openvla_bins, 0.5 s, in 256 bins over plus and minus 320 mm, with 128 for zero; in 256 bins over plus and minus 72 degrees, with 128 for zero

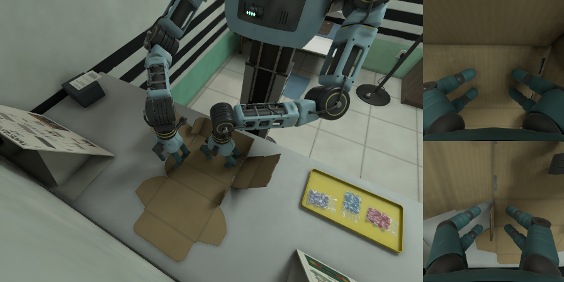R -132 57 695, -2 61 79, 87 40 -29, 40, tips 18 -28 131, 19 28 131, -19 28 131, -19 -28 131. L 32 64 740, 0 57 82, 87 41 -29, 52, tips 19 34 117, 19 -34 117, -19 -34 117, -19 34 117. Base. Camera 653, -1 -57 -82

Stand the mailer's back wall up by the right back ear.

128 128 128 128 128 128 92 128 128 128 128 128 128 128 128 128 128 128 128 128 129 129 128 128 128 120 128 128 128 128 128 128 128 128 128 128 128 128 128 128 128
